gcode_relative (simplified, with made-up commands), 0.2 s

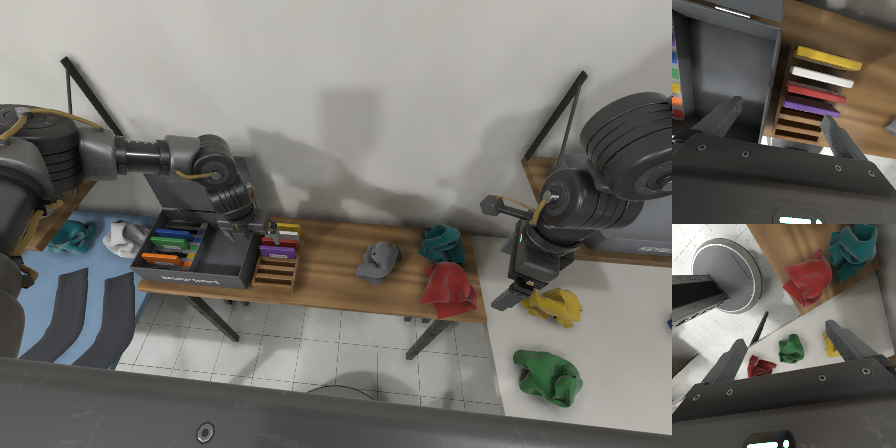R 380 -270 302, 0 0 -100, 94 -34 0, 110. L 521 265 124, 12 0 -99, 0 -100 0, 110. Base. Head 6 54. Camera 123 7 779, 58 6 -81, 10 -99 0

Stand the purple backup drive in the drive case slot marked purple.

T2 G91 G1 X0.5 Y-30.5 Z-7.2 A-0.2 B-0.4 C0.0 S110.0
